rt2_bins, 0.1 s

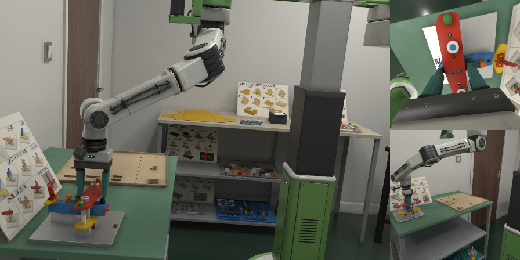R 635 433 110, 0 0 -100, 100 0 0, 56. Base. Camera 383 1546 528, -2 -98 -20, -100 0 7

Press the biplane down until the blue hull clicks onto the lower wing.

0 128 128 132 128 128 128 102 128 128 128
